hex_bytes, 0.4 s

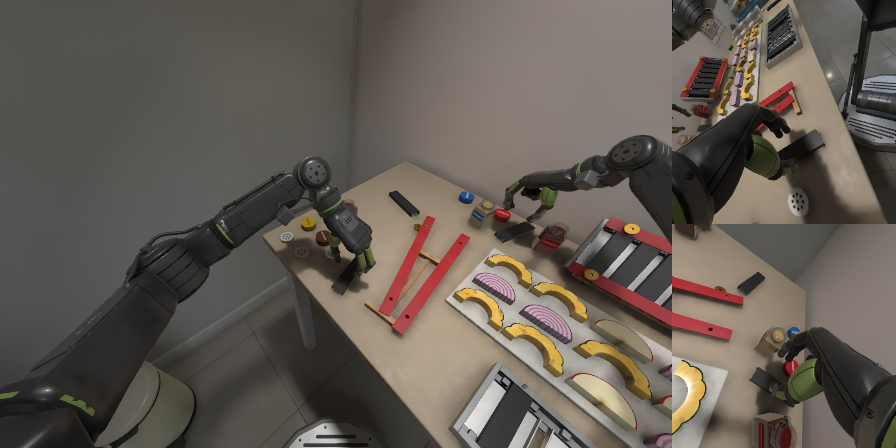R 476 413 473, -1 100 -2, -46 1 89, 42, tips 15 19 125, 24 75 125, 6 75 125, -10 40 66, -21 39 60. L 28 458 339, 0 100 0, -82 0 57, 41, tips 15 -19 125, 24 -75 125, 6 -75 125, -10 -40 66, -22 -39 60. Base. Head 0 44. Camera 513, 0 70 72, 100 0 0

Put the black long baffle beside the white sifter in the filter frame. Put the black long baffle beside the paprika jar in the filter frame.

66C7EA9F880B80A8D28FE800800800800800800800800800800800800800800800800800800800800800917800800800800800800800800800800800800800800800800800800800800
